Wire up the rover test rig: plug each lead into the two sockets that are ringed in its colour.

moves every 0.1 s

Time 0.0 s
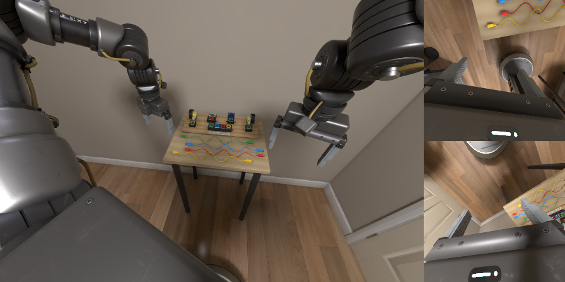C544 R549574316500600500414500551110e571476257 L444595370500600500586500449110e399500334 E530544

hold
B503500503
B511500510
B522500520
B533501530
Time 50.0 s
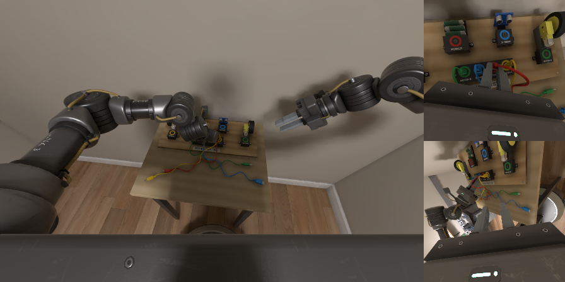C554 R555600340430571509570571491025e642557285 L495637360526582551589500455011e416570328 E500554

L501505500
L500505499
L500505500
L500505500
L500506500
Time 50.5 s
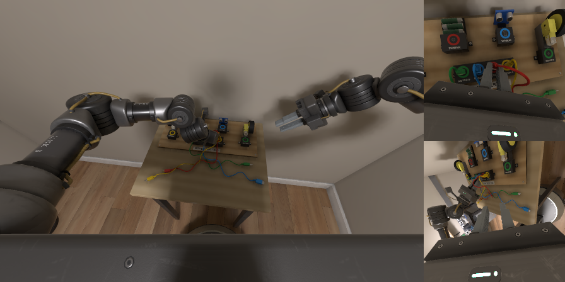C554 R555600340430571509570571491025e642557285 L495639360526582552589500455011e416572328 E500554

L500507500
L500509500
L500510500
L500512500
L500513500
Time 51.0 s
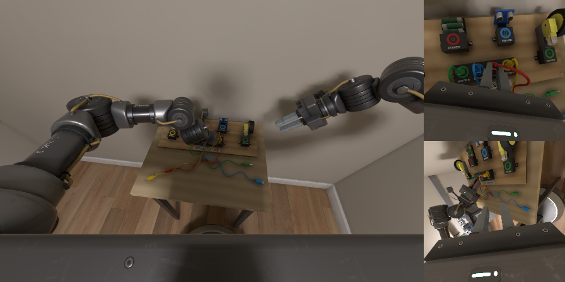C554 R555600341430571509570571491025e642557286 L495640361526581553589501455011e415574328 E500554

L500515500
L500515500
L500514499
hold
hold
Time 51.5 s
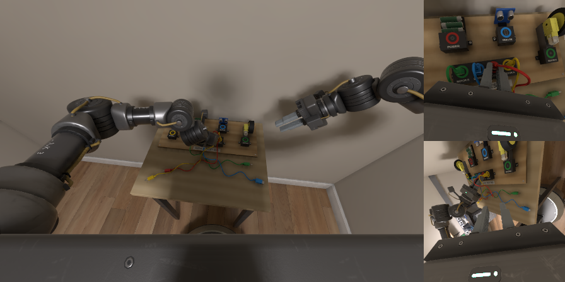C554 R555600341430571509570571491025e642557286 L495641361527580553589500455011e415575328 E500554

L500507499
L500501499497500501510
L500500499497500501506
hold
hold
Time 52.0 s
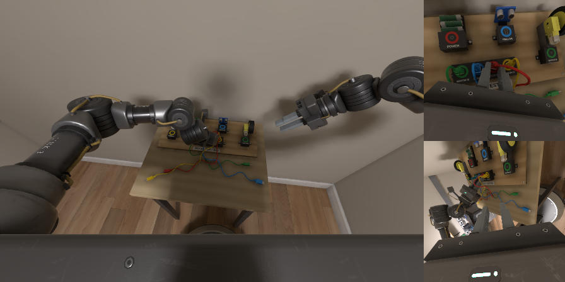C554 R555600340430571509570571491025e642557285 L495641360526582552589500455017e415574327 E500554

L500498499
L498493497
L496486492
L492473484e497476506
L491461477501503501500e500453510
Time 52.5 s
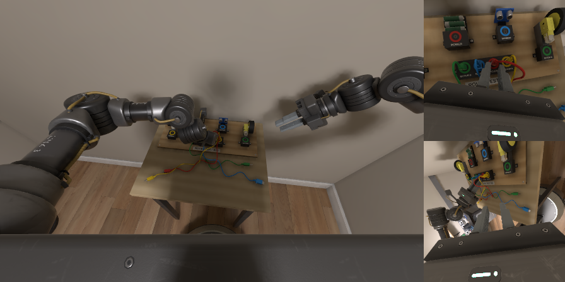C554 R555600340430571508570571491025e642557285 L494636356526582551589500455017e415570328 E500554

L491453474503516506500e496434509
L494454474506530512500e490440505
L498460477509543516500e482456499
L501466481513551518507e477472495
L504470484516554518500
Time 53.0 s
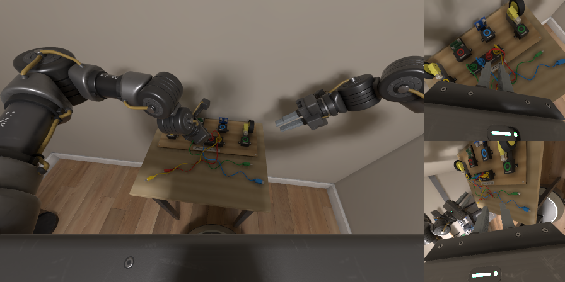C554 R555600340430571509570571491025e642557285 L491615345536582545552522417017e409545330 E500554

L507472485518555516500
L510475486520554514500
L513477487522553513500
L517481487524554512500
L521486488525553510500e494499498
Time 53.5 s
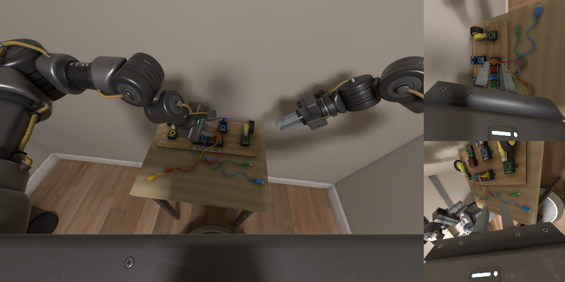C554 R555600340430571509570571491025e642557285 L497602338553579532461555426024e401542327 E500554

L523493489527553508500
L525500491529552506500
L524507492531551504500
L523512494533550502500
L520517495534549500500e498525499
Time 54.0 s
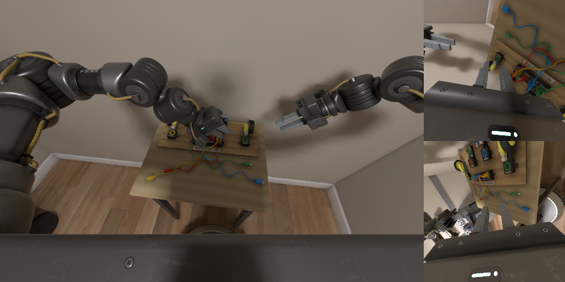C554 R555600340430571509570571491025e642557285 L509603333567573516425565515024e401549328 E500554

L519520496536548499500e499525499
L517522496537547497500
L517525496539546495500
L516528497539544493500
L516534496538541492500
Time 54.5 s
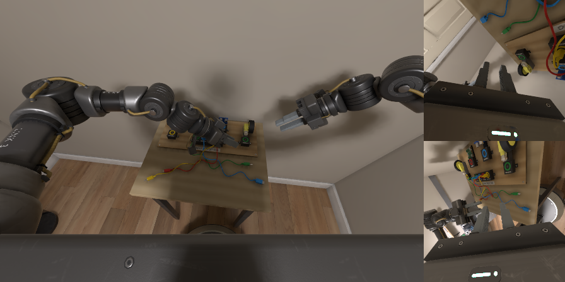C554 R555600340430571509570571491025e642557285 L518614332578563501475530592024e402562327 E500554

L517544497530531493500
L518551497520520495500e518534496
L516551498510509497500e519530496
L512544499504503499500e517527495
L507532499
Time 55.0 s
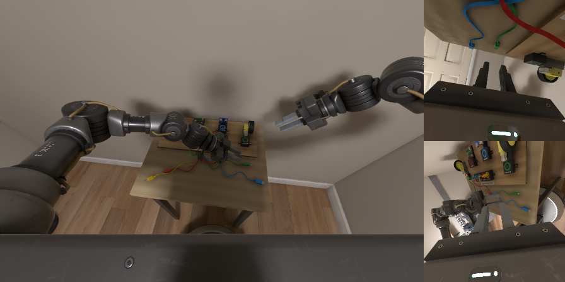C554 R555601340430571509570571491025e641557285 L526638330582557494508500600024e410578325 E500554

L504519499
L502509499
hold
hold
L499500500
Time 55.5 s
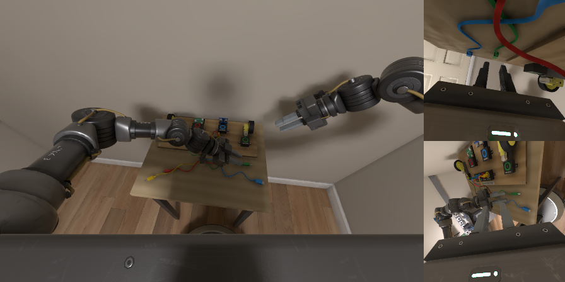C554 R555601340430571509570571491025e642557285 L527643330582557494507500600024e412582324 E500554

hold
hold
hold
L507503500
L514507500
L519514499
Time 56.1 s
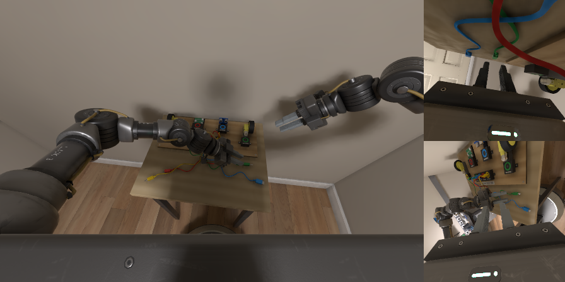C554 R555600340430571509570571491025e642557285 L530644330582557494507500600024e415583324 E500554

L519519499
L514518499
L507512499
L502506499
hold
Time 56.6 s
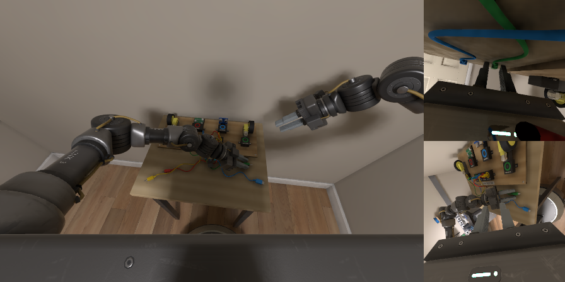C554 R555601340430571509570571491025e642557285 L535651330582557494507500600024e421588323 E500554

hold
L500501500500501500476
hold
hold
hold
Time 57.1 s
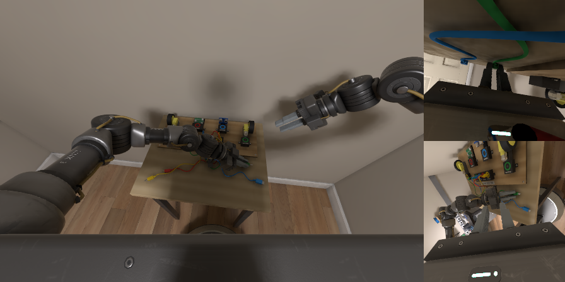C554 R555600340430571509570571491025e642557285 L535651330582557493508500600011e421588323 E500554

hold
hold
L498494501
L496484502
L494466503
L493453504498498501500
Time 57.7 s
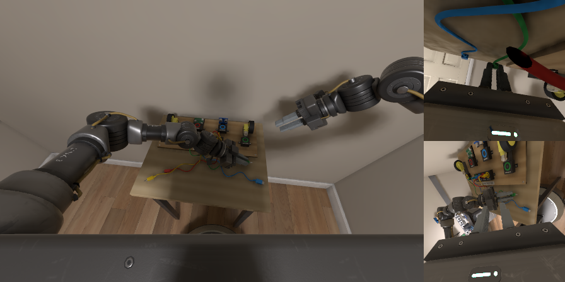C554 R555601340430571509570571491025e642557285 L534645330582557493508500600011e419584324 E500554

L492444507489490503500
L494443508478480505500
L495448510468470506500
L496455510462463507500e500473507
L496462510460459506500e506473507
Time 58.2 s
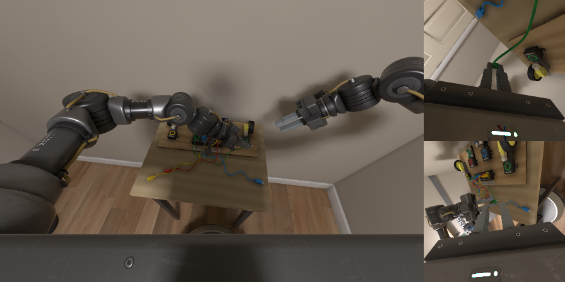C554 R555601340430571509570571491025e642557285 L531619335578563500469538587011e415569328 E500554

L497465510460457505500
L498468511460455503500
L498470513461454502500
L499476517463454501500
L500483522464453500500
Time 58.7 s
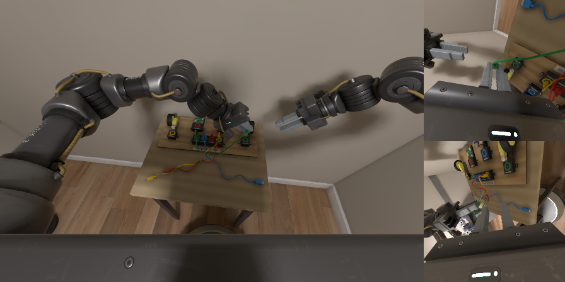C554 R555600340430571509570571491025e642557285 L530603341569571512428569505011e420558331 E500554

L502499523465452498500
L503514522466450497500
L504527518467450495500
L504530516469449493500
L503534513471449492500
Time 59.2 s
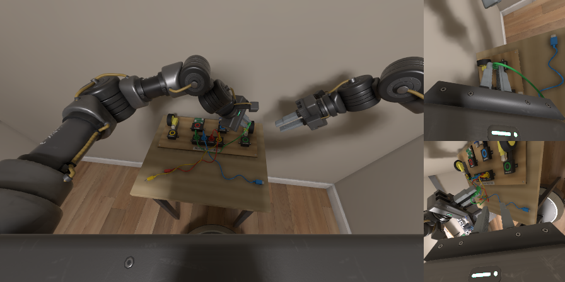C554 R555601340430571509570571491025e642557285 L531610351559578523468549419011e430564331 E500554

L504535512471448491500e521526494
L505538511473448490500
L506540511476450490500
L507541510481459491500
L507536509487471493500
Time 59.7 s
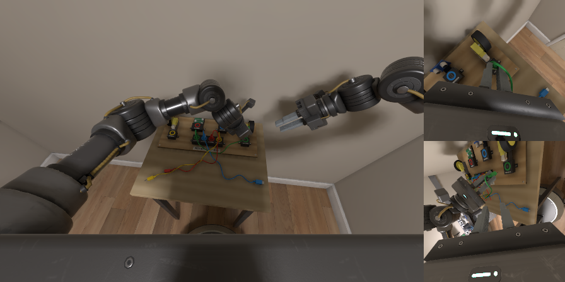C554 R555600340430571509570571491025e642557285 L534630357547582533550506413011e441579326 E500554

L505527507494484496500
L503518504
L502509502
hold
hold
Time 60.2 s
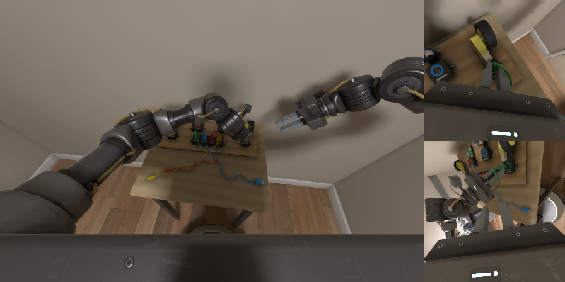C554 R555600340430571509570571491025e642557285 L536638359545582535562500421011e443585324 E500554

hold
L499499499
hold
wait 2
L500501500
L500504500
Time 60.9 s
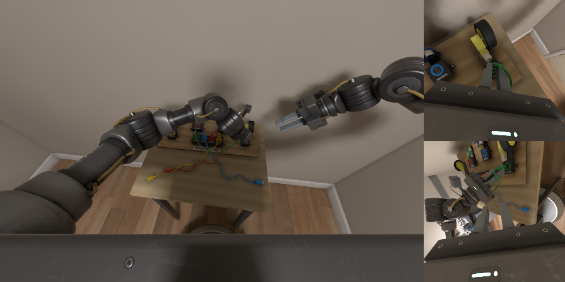C554 R555600340430571509570571491025e642557285 L536638359545582535561500421011e443585324 E500554

L500506499
L500506499
L500506500
L500506500
L499507500
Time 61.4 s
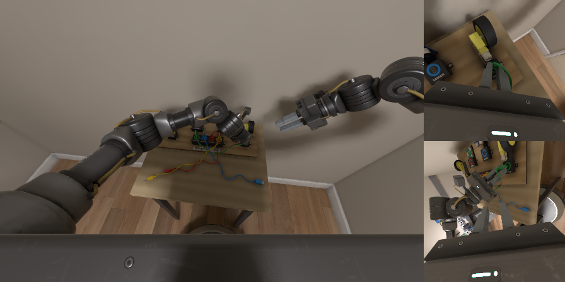C554 R555600340430571509570571491025e642557285 L536641359545582536561500421011e443587323 E500554

L499508500
L499510500
L500509500
L500511500
L500513500
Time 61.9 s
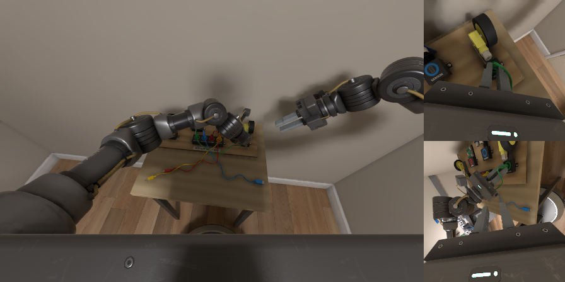C554 R555600341430571509570571491025e642557286 L536642359546581536562501421011e443588323 E500554

L500515500498500501500
L500517501
L500516501
hold
hold
hold
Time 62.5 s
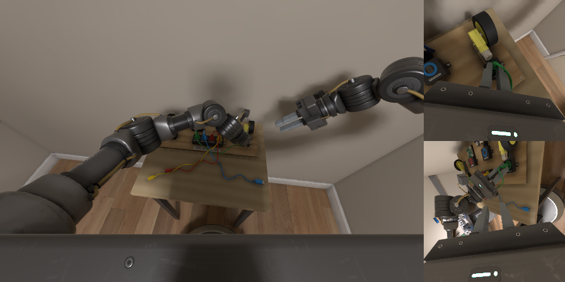C554 R555600341430571509570571491025e642557286 L536643360546581536562500421011e442589323 E500554

L500507500
L500502500498500502510
L500500500498500502506
hold
hold
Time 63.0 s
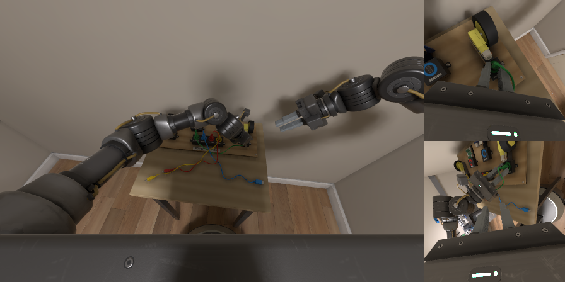C554 R555600340430571509570571491025e642557285 L536643359545582535562500421017e443588322 E500554

L499498499
L496493497
L492486494e492491505
L485473488e487487507
L479461482502503501500
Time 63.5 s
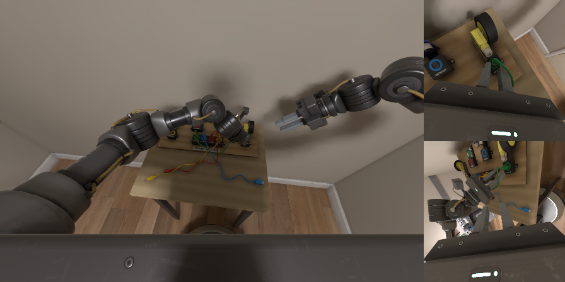C554 R555601340430571508570571491025e641557285 L532638356545582535562499421017e440585324 E500554

L478455476507515504500e478474512
L480456473513530507500e474460515
L484464472518543510500e472460513
L489470473522550511512e475470508
L493477472525553510500
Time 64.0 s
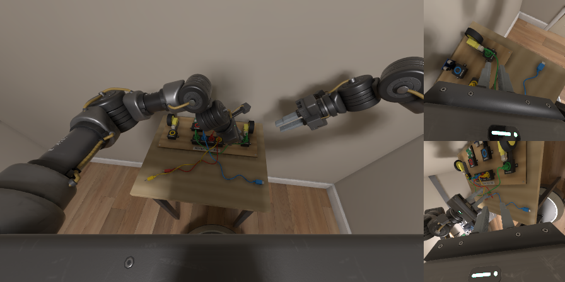C554 R555600340430571509570571491025e642557285 L524618344552580529513526404019e428570330 E500554

L497482471527554509500
L500488470529553507500
L503493469530552505500
L506500470531551503500
L507505472532551502500
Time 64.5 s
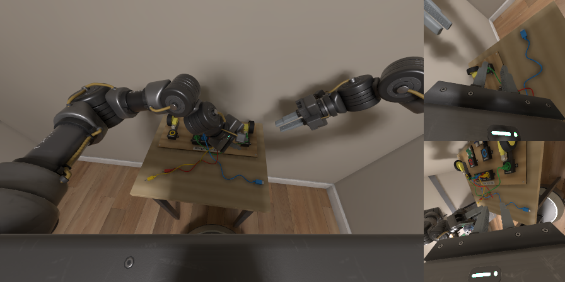C554 R555600340430571509570571491025e642557285 L524612329564575515437562454029e420568330 E500554

L509510474534550500500
L510515476535549499500
L511519479537548497500e494519494
L511521482537547495500
L511523484538546493500
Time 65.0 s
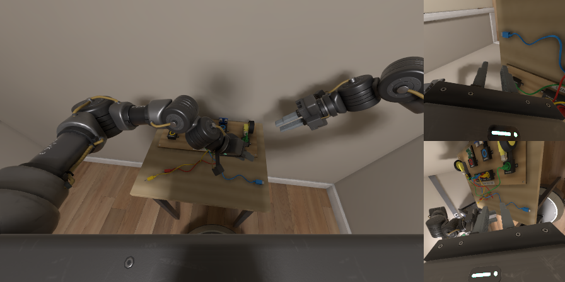C554 R555600340430571509570571491025e642557285 L529620318573569501441562551029e418576327 E500554

L511526485539545492500
L511529487540543490500
L511532489539541489500
L510534492533534489500
L509533494526525491500
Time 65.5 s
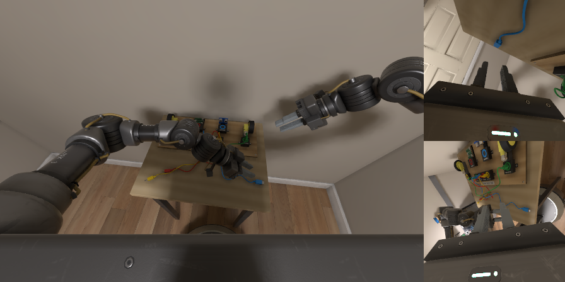C554 R555600340430571509570571491025e642557285 L535635312580559488505514599029e417588322 E500554

L507526496515514495500
L505518497
L502509499
L500504500500500500500
hold
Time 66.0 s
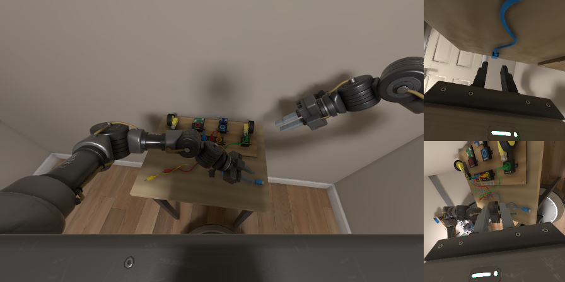C554 R555600340430571509570571491025e642557285 L537643311581557485518500598029e419593320 E500554

hold
hold
L507502498
L513506497
L518513496
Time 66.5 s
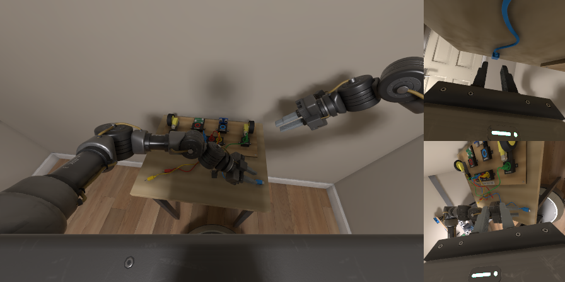C554 R555600340430571509570571491025e642557285 L540645310581557485518500598029e422593320 E500554

L518519497
L514517497
L508512499
L503506499
L500502500
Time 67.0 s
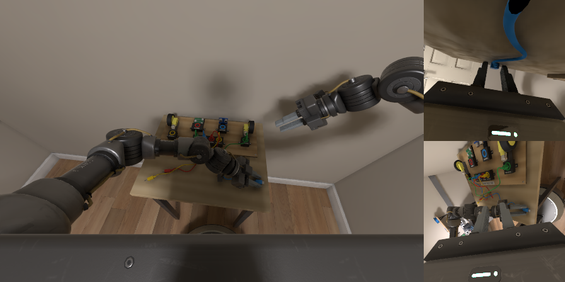C554 R555600340430571509570571491025e642557285 L545651309581557485518500598029e428598318 E500554

hold
L499500500500500500471
hold
L500500500
hold
hold
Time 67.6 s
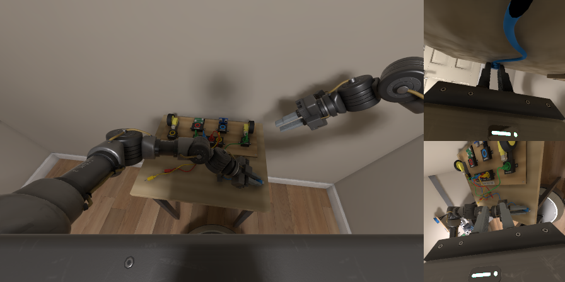C554 R555600340430571509570571491025e642557285 L545651309581557485518500598016e428598318 E500554

hold
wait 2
L497493501
L494483503498498501500
L489469509490493503500e490479512
L486459515481486506500
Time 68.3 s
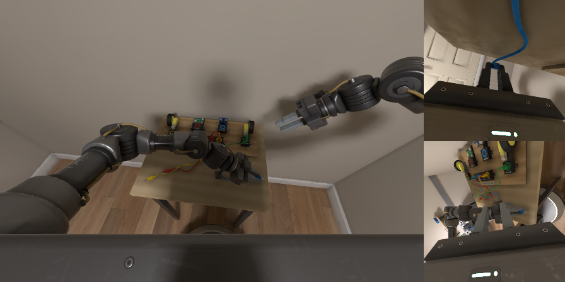C554 R555600340430571509570571491025e642557285 L542643312580558486511509599016e426594320 E500554

L483452522473479509500
L481450526468474510500
L479452529465471511500
L478456532463468512500
L478460535461465513500
